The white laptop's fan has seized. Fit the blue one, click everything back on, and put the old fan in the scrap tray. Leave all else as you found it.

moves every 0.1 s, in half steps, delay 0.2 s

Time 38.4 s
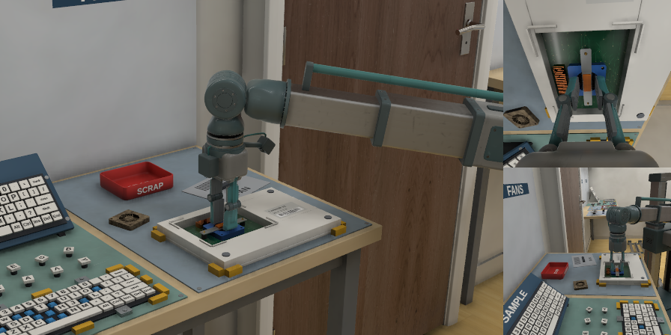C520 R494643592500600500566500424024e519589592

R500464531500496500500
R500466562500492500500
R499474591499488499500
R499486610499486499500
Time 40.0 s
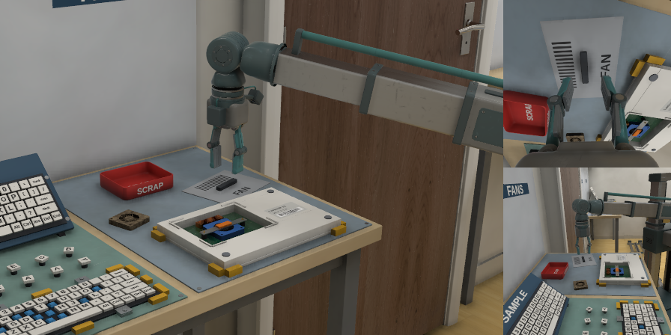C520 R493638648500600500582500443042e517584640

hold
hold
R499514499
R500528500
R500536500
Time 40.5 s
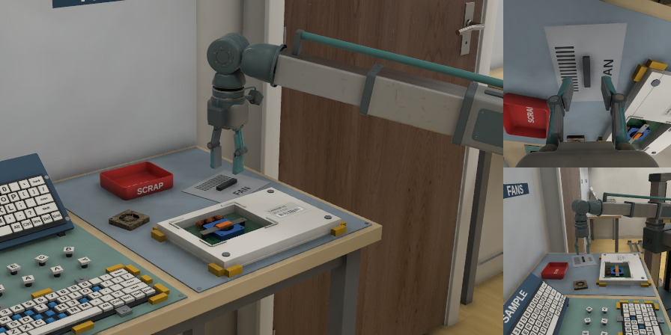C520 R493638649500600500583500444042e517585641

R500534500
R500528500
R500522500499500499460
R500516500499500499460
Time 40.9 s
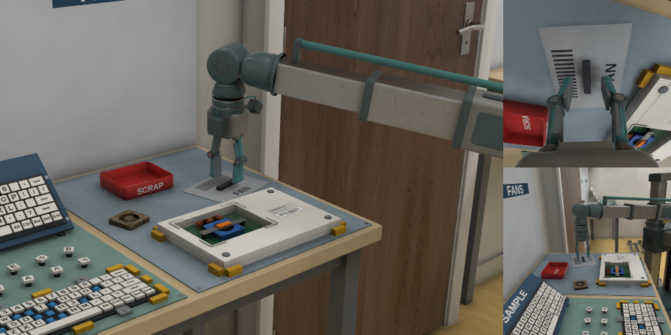C520 R493644649500600500583500444042e517589641

R500510500500500500460
R500506500500500500460
hold
hold
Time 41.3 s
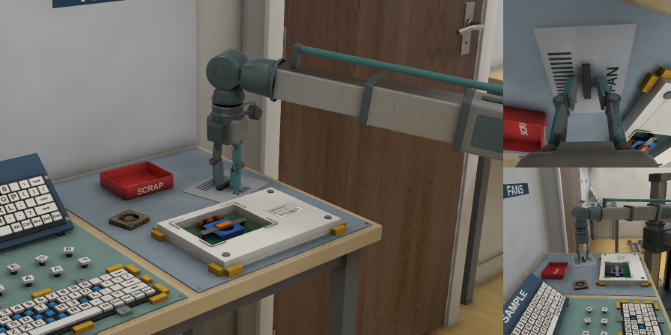C520 R493646649500600500583500444024e517592641

hold
hold
hold
R500488500
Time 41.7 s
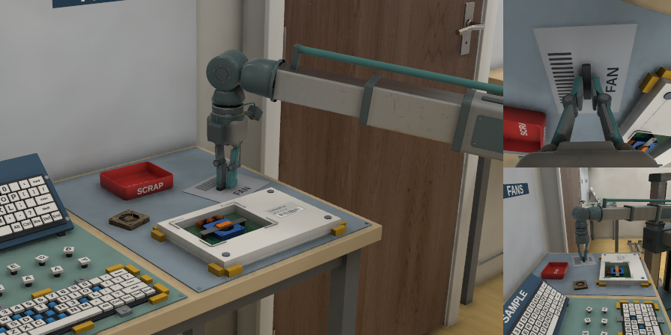C520 R493647649500600500583500444011e517592641

R500476500
R500458500
R500450497
R500452486501502499500
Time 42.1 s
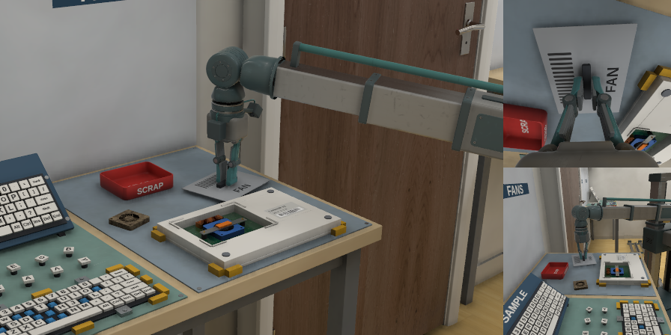C520 R493644649500600500583500444011e517591641

R500464469500504500500
R499474436500508500500
R499484408500512500500
R501492387500516500500
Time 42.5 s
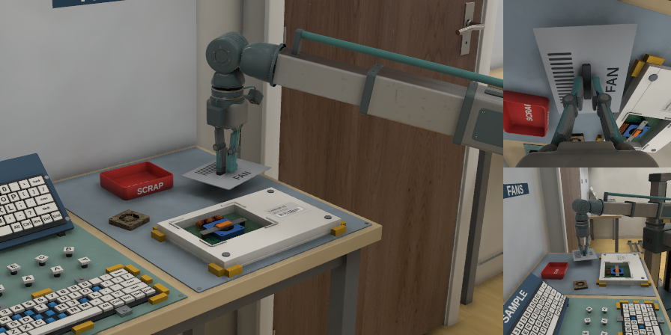C520 R493637646500600500582500443011e517584639

R502496380500516500500
R502500380500516500500
R502500380500516500500
R501500378500516500500
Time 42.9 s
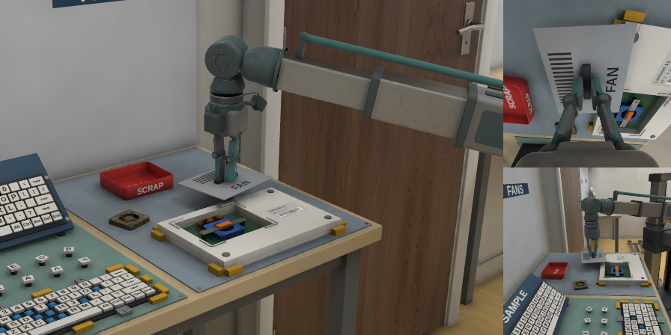C520 R493635628500600500577500436011e517582624

R499500380499516501500
R501500384497516500500
R501502393497514500500
R500502415499512499500
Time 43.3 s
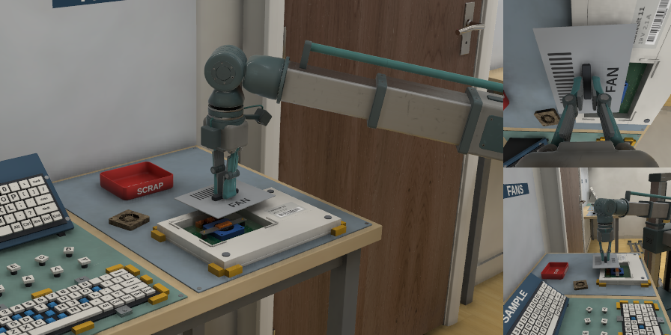C520 R493635607500600501570500429011e518583606

R500506441
R500512469500504500500
R500520486
hold
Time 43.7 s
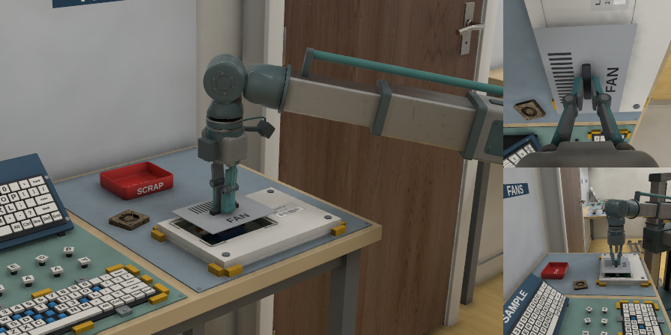C520 R494636593501600500566500424011e518583593

R500510500
hold
hold
hold
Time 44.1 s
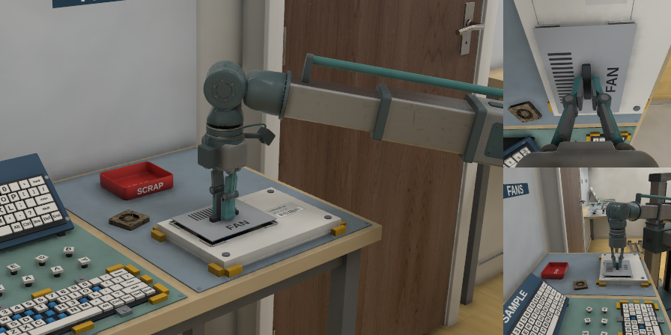C520 R494638592500600500565500424011e518585592

R500504500
R500510500
R500516500
R500520500
R500524500
R500530500
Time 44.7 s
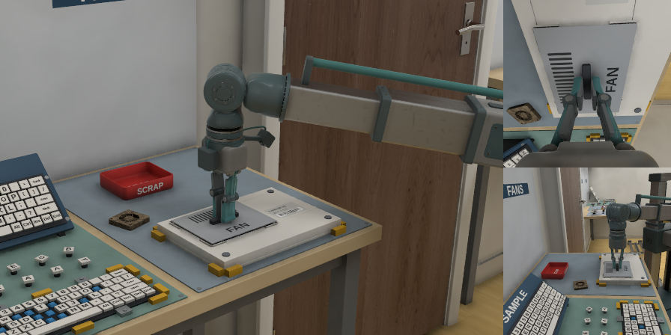C520 R493640592500600500565500424011e518587592

hold
hold
R500518500
R500508500
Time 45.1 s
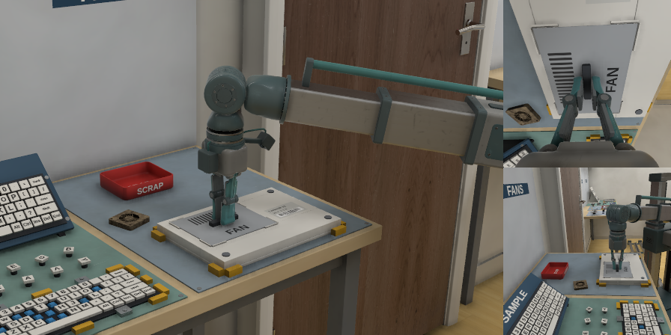C520 R493641592499600500565500424011e518587592

R500500500
R500496500
hold
hold
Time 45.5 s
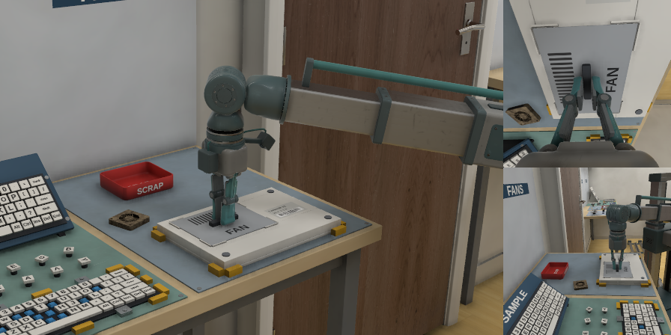C520 R493641592500600500565500424011e518587592

R500498500500500500515
R500500500
hold
hold
hold
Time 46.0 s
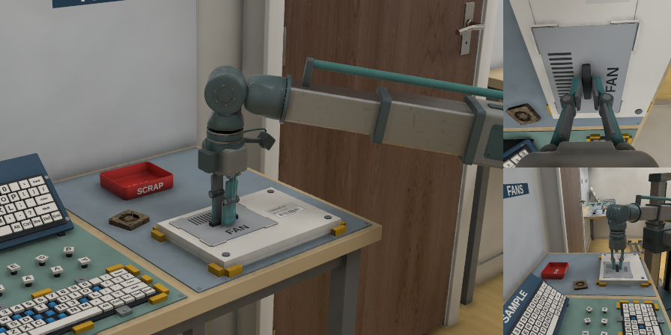C520 R493640592500600500565500424020e519587592

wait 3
R500492500
R499484501500500500540
R489478506500498500540
R473476510500494500540
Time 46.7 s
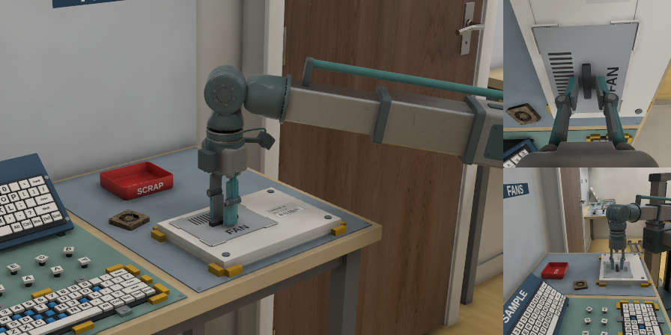C520 R493640592500600500565500424026e518587592

R445480521501490499540
R419486532501486499540
R401492539500482500535
R392496542500480500500
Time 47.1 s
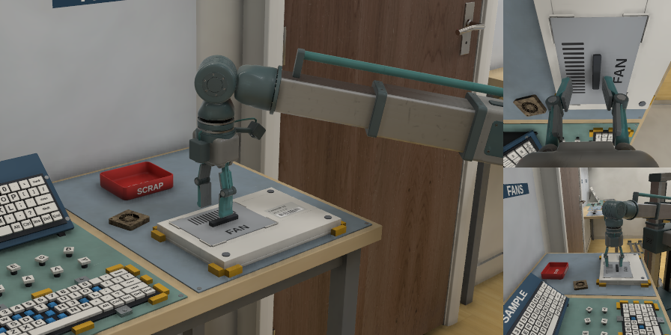C520 R488636595500600500568500427052e514583593

R392500542500480500500
R392502542500480500500
R397506540500482500500
R405508538500482500500
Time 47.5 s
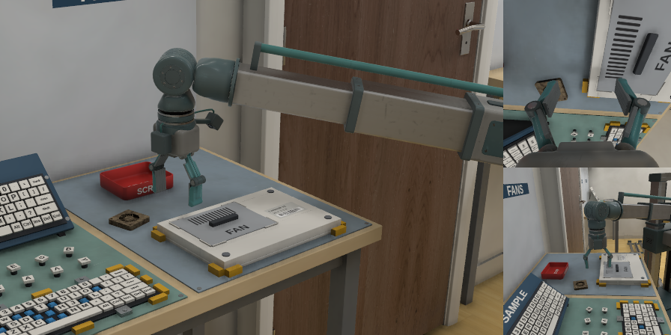C520 R470635602500600500576500435080e497582599

R425514529500486500500
R448516521500490500500
R472514511
hold
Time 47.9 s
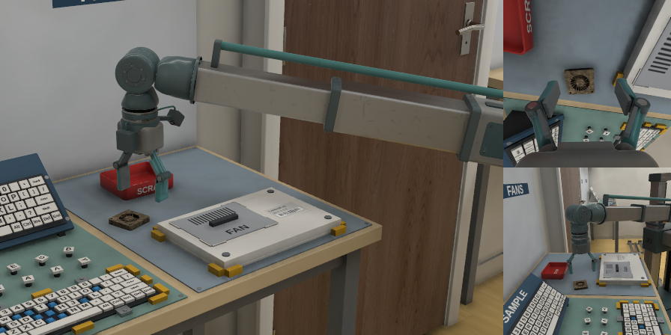C520 R455637608501600500582499443080e480583605

hold
hold
R500516500500500503500
R500530500500498503500
R501540499
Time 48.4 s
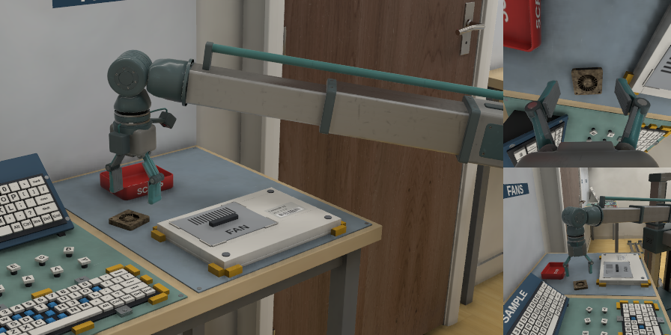C520 R452638609501600500583499444080e477585606

R500540500
R500532500
R500526500500500500460
R500516500500500500460
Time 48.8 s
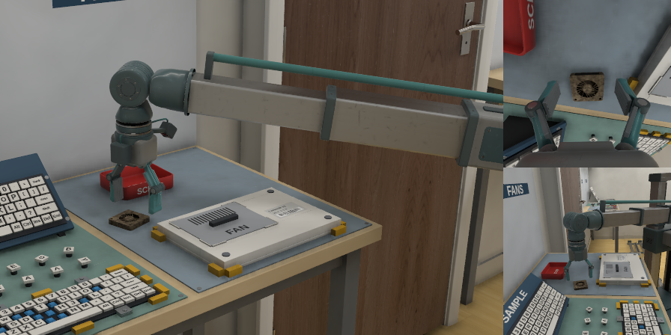C520 R452644608500600500583500445080e477590606

R500510500500500500460
hold
R500502500500500500460
R500500500500500500460
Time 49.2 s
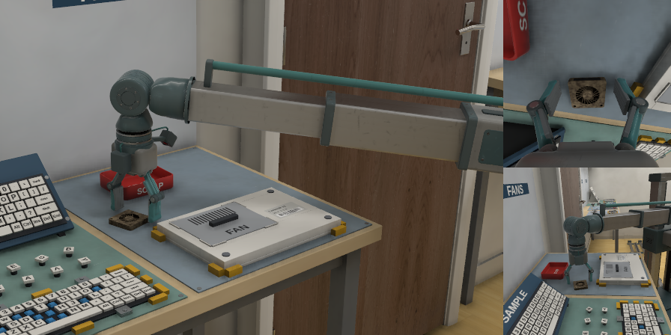C520 R452647608499600500583500445073e477593606

R500500500500500500490
R500500500500500500490
R500500500500500500490
hold
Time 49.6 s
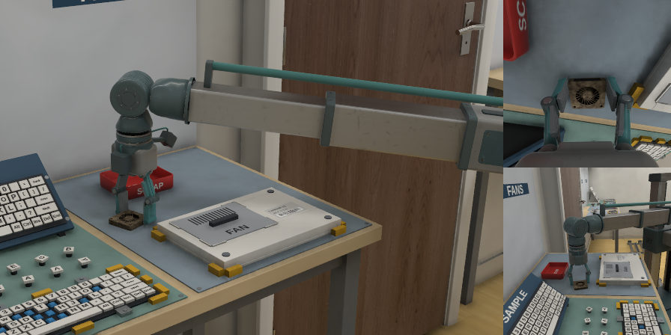C520 R452648608499600500583500445054e477593606

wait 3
R500490500
R500476500
R500458500
R500448503500498500500
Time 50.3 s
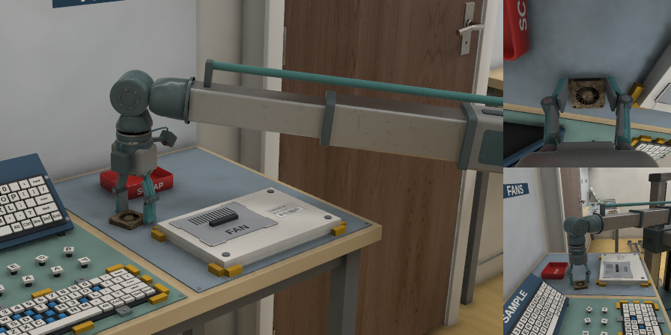C520 R452647608499600500583501445054e477593606

R498450516500488500500
R494458537500470500500
R488470573500438500500
R481480606500408500500
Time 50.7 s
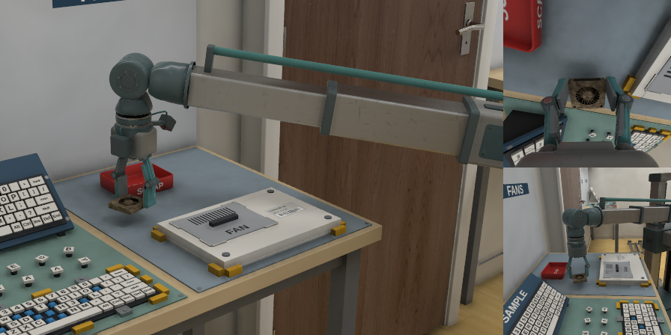C520 R452639610499600500585501448054e477586607

R477488630500390500500
R475496640501382499500
R477502638503384500500
R479506627501390501500
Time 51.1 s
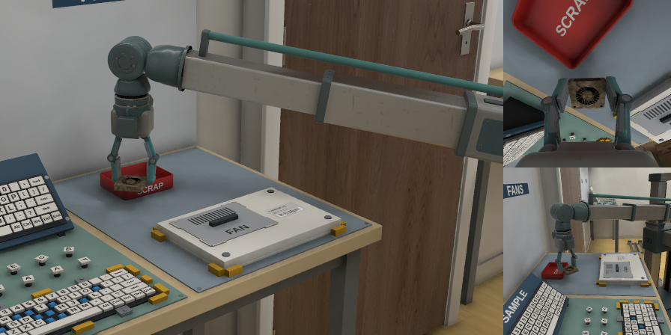C520 R449635627500600499600500497054e474582621

R484510600501414501500
R490512569500440500500
R494510537500466500500
hold
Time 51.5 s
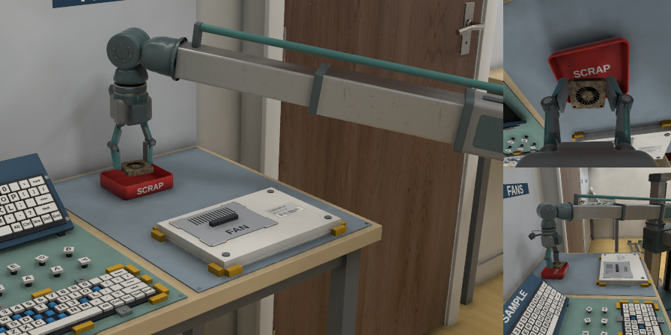C520 R446637648499600500585501553054e470582640

R499502504
hold
hold
hold
R500510497501498499500
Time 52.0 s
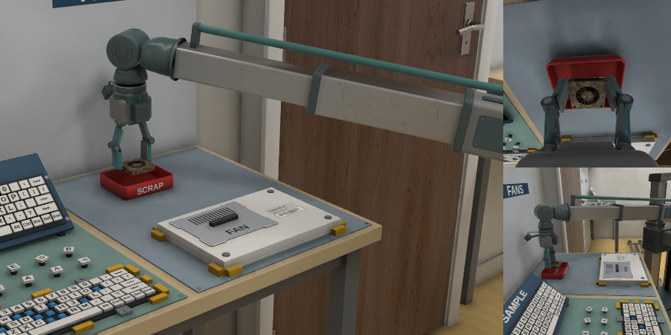C520 R445638651499600500579501562054e469584644

R500522494501496499500
R500534494
R499538496
R499536499
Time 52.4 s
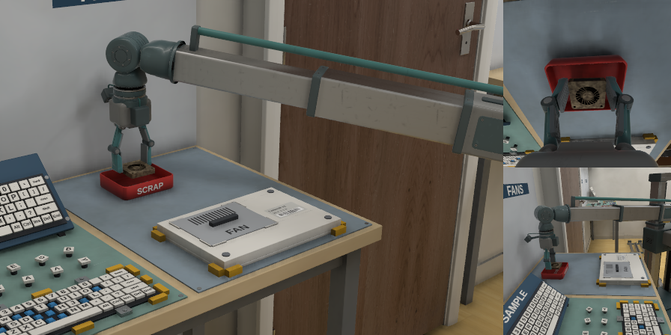C520 R445640650500600500578500563054e469585644

R499530499
R500522500
R500514500500500500510
R500506500500500500507
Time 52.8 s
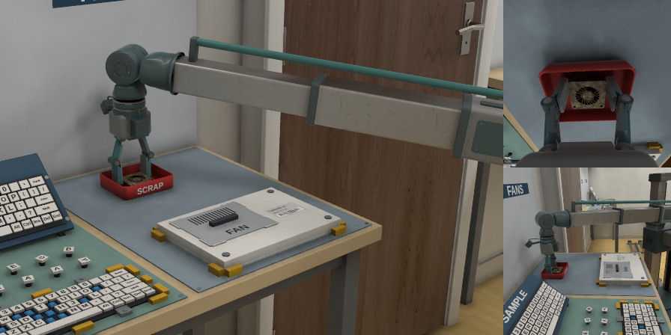C520 R445646650500600500578500563054e469590643

R500500500
hold
hold
hold
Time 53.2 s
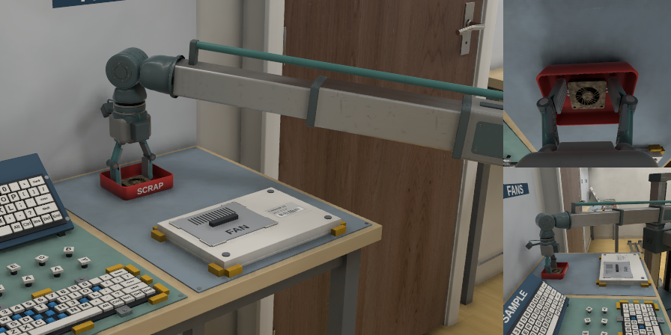C520 R445647650500600500578500563061e469592643

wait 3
R500490500
R500480500
R500470500
R501464499500500500535
R507464499
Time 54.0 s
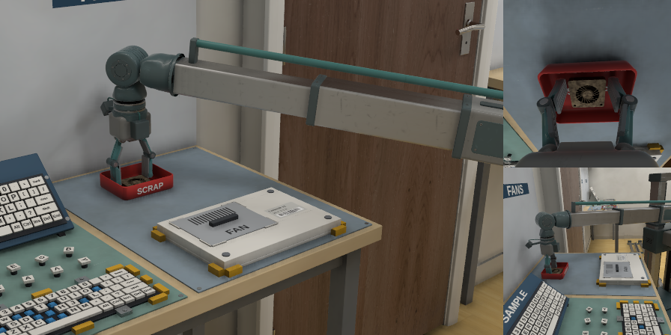C520 R445645650500600500578500563061e469590643

R513462496
R527450493
R538434490
R547424488
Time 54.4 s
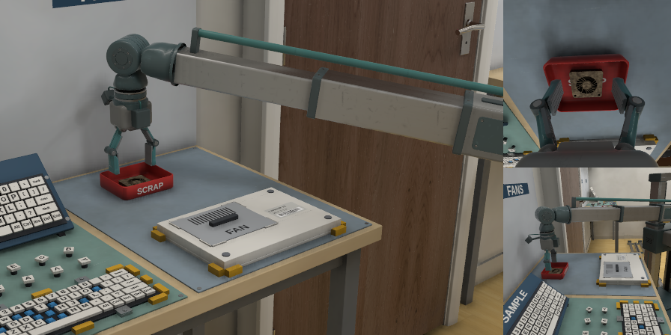C520 R446639650500600500578500563078e470585643

R545424489
R535438490
R524458493
R513476496
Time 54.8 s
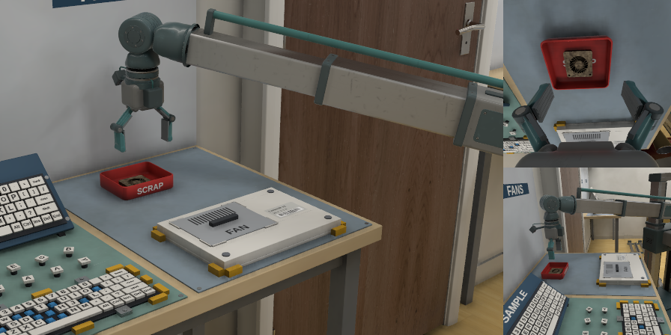C520 R453627648500600500578500563096e477575641

hold
hold
hold
hold
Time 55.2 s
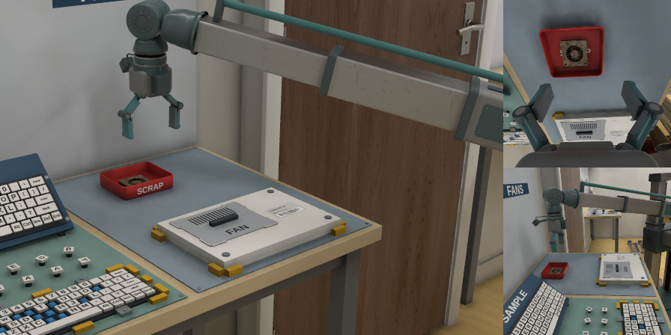C520 R456622647500600500578500563096e480570641

hold
hold
hold
hold
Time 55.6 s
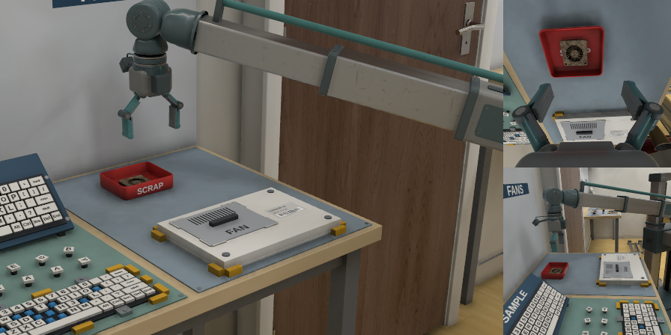C520 R456622647500600500578500563096e480570641

hold
hold
hold
hold
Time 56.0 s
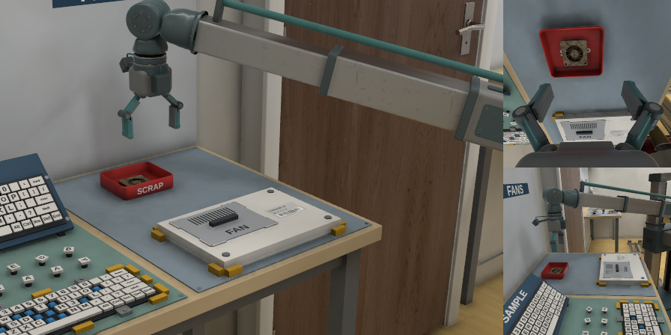C520 R456622647500600500578500563096e480570641

done
